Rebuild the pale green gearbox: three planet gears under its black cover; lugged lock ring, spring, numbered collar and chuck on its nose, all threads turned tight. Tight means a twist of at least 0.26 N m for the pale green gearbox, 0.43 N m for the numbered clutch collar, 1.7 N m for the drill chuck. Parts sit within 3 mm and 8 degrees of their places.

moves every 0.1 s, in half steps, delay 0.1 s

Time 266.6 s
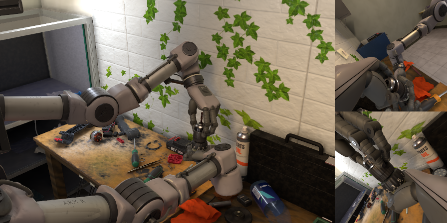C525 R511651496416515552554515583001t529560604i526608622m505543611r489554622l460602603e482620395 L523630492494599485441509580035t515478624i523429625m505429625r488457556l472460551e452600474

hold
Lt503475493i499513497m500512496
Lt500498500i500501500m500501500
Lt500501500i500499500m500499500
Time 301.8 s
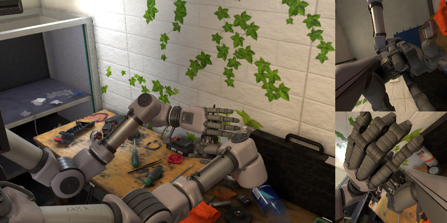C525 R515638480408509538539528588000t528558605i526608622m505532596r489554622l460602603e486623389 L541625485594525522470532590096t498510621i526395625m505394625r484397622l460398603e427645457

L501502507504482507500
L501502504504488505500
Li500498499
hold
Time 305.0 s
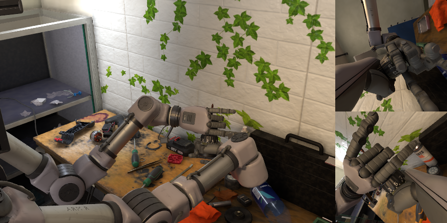C525 R516638480408510538539529588000t528557606i526608622m505531596r489554622l460602603e486623389 L541626487590529534459526587000t531432596i525408626m505465602r490472593l460398603e428646450

Lm500508487
Lm500508489
Lm500507492r500506493
Lm500505495r500505495
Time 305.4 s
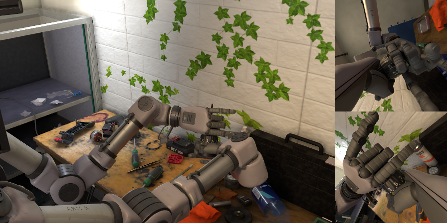C525 R515638480408510537539529588000t528557606i526608622m505531596r489554622l460602603e486623389 L541626487590529534459527587000t529433596i525408626m505467595r490473588l460398603e428646450

hold
Lm500505496
hold
hold
Rm500497492
Rm500497491
Rt500508494m500497492
Rm500497493
hold
Rm500497494
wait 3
L505500496495506497500
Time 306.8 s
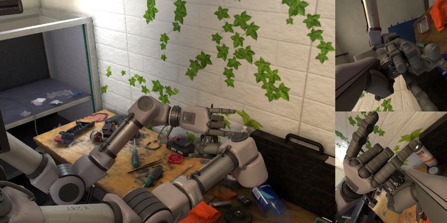C525 R515638480408509537539529588000t528557606i526608622m505531594r489554622l460602603e487623389 L541626487590529534459527587000t528433596i525408626m505467596r490473588l460398603e428646450

L508500493493514492500
L507498496493516492500
L506498495493518492500
L506498492495518491500
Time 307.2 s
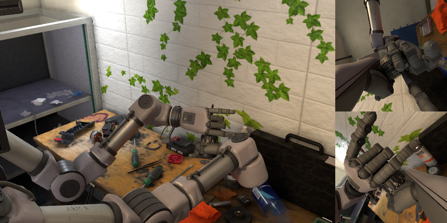C525 R516638480408509538539529587000t528557606i526608622m505531594r489554622l460602603e486623389 L542626486593527525467530590000t528433596i525408626m505467596r490473588l460398603e428645454

L505498493494518490500
L505496493494520490500
L505496493494520490500
L505496493492520488500
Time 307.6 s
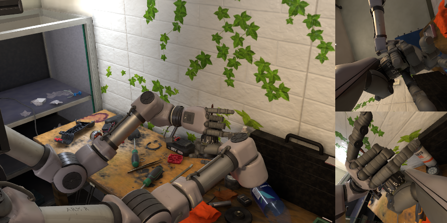C525 R516638480408510539540529587000t528557606i526608622m505531594r489554622l460602603e486623389 L543625484597522511482533593000t528433596i525408626m505467596r490473588l460398603e428643461

L503496492492520488500
L503496492494518490500
L502496493495516491500
L500496494495512491500
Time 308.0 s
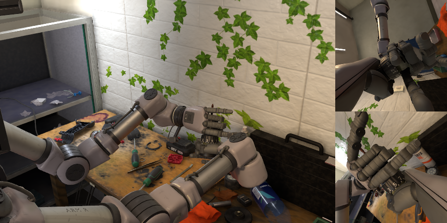C525 R516638481409511540542529586000t529558606i526608622m505532595r489554622l460602603e485624389 L543625482598518499494536593000t527433596i525408626m505468595r490474587l460398603e429640466

hold
Lm500504494
Lm500505492
Lm500505492
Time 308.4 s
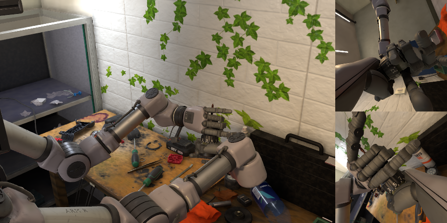C525 R516638481409511541542529586000t529558606i526608622m505532595r489554622l460602603e485625389 L543624482599516496498536593000t527434596i525408626m505468595r490474587l460398603e429639467

L500498494495514494500m500505492
L501496492494522490500m500505492
L501494492492522488500
L501496492494520490500
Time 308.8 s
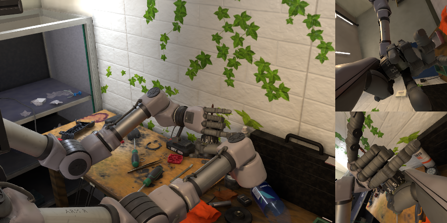C525 R516638481409511541542529586000t529558606i526608622m505532595r489554622l460602603e485625389 L543624481599514490504537593000t527434596i525408626m505469590r490474587l460398603e430637469

hold
L499498496
L499498496495508497500
Lm500504495r500503496
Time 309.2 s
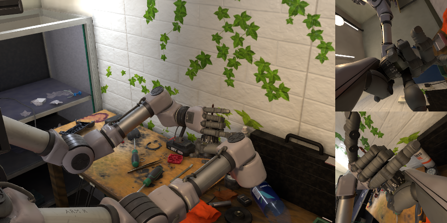C525 R516638481410511541543528586000t529558605i526608622m505532595r489554622l460602603e484625389 L543624480598511484511538592000t527434594i525408626m505470589r491475586l460398603e431635471

Lm500504493r500503494
L500498497496506495500m500504491r500503492
L499496496495514494500m500505491r500504492
L499496493494522490500m500504491r500504493
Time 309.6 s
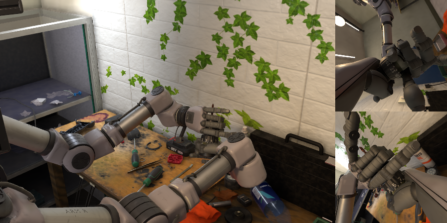C525 R516638481410511541543528586000t529558605i526608622m505532595r489554622l460602603e485625389 L543624480598510483512538592000t526434594i525408626m505470586r490476583l460398603e432634471

L499494493494522490500r500503493
L499496493492520491500
hold
hold
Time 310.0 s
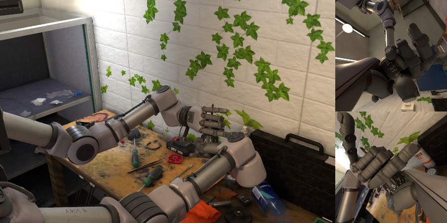C525 R516638481410511541543528586000t529558605i526608622m505532595r489554622l460602603e485625389 L543623479596505472523539589000t526434594i525408626m505470583r490476579l460398603e435629474

hold
L499496496496512495500
L499496493495516494500
hold
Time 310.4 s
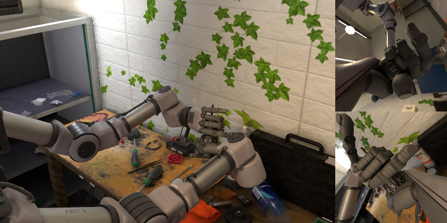C525 R516638481410511541543528586000t529558605i526608622m505532595r489554622l460602603e485625389 L543623478595504469526540588000t526434594i525408626m505470583r490476579l460398603e436627475

L498496494496508495500
hold
hold
hold
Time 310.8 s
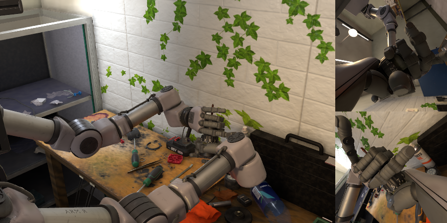C525 R516638481410511541543528586000t529558605i526608622m505532595r489554622l460602603e484625389 L543623478594502467530540587000t526434594i525408626m505470583r490476579l460398603e437625475

hold
hold
hold
hold
R490496498 L498494494
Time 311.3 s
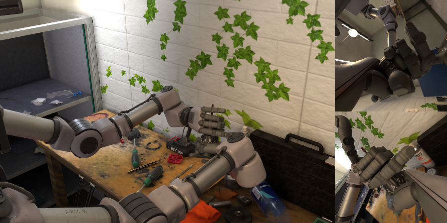C525 R516638481410511541543528586000t529558605i526608622m505532595r489554622l460602603e484625389 L543623478594502467530540587000t526434594i525408626m505470583r490476579l460398603e437625476

R488492495 L496490490
R483490493 L497488487
R482492495 L497488487
R482490497 L499486487
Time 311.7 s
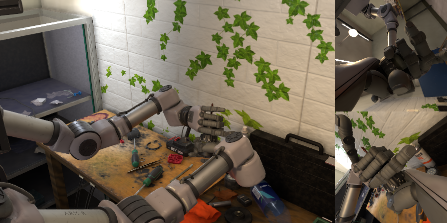C525 R515637480410511542543528586000t529559605i526608622m505532595r489554622l460602603e483627389 L542621477594503467530540587000t527434594i525408626m505470583r490476579l460398603e436627475

R482490497 L501486489
R480492499 L502486487
R479492497 L504488486
L505490488496506495500
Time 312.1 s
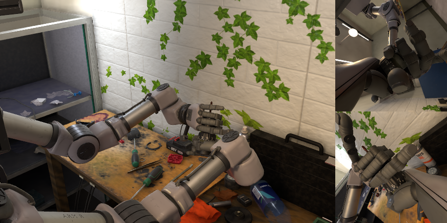C525 R513635479410511542543528586000t529559604i526608622m505532595r489554622l460602603e481630388 L541619475594503466530540587000t527434594i525408626m505470583r490476579l460398603e435629474

R484498503
hold
hold
R483502505 L510496494
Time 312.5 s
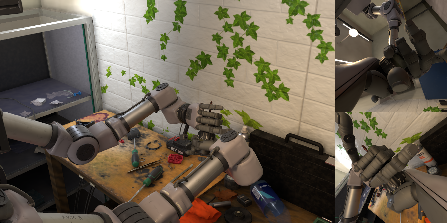C525 R513634478410511542543529586000t530559604i526608622m505532595r489554622l460602603e480630388 L541619475594504466530539587000t527433594i525408626m505470583r490476579l460398603e435629474

R481502506 L512496492
R480500507 L513494491
R478500508 L516494491
L518494490
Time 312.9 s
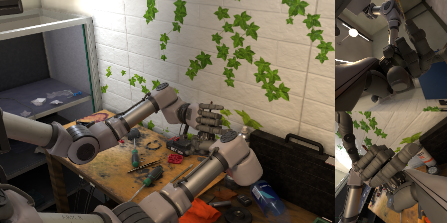C525 R513634478410510542543529586000t530559604i526608622m505532595r489554622l460602603e480630388 L541619475594504466530540587000t527433594i525408626m505470583r490476579l460398603e435629474

R475500508
hold
hold
hold
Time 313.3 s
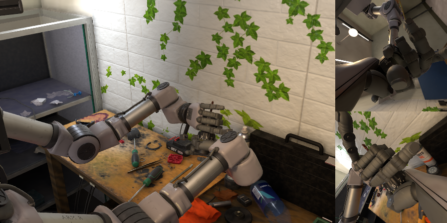C525 R513634478410510542543529585000t530560604i526608622m505532595r489554622l460602603e480631388 L541619474594505465530540587000t527433593i525408626m505470583r490476579l460398603e435629474

R475500508503488500500 L516492488493506492500
R475500508503486500500 L516492488494510490500
R477500507504484502500 L516492488494510490500
R474500507504484502500 L515492487494510490500
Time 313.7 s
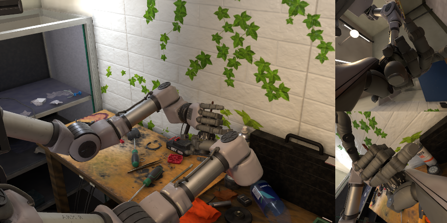C525 R513634478409509541542529586000t530560604i526608622m505532595r489554622l460602603e480630388 L541619474593504463533540586000t527433593i525408626m505470583r490476579l460398603e436627474

R474500507 L514492485494510490500
R474500507503486500500
hold
hold
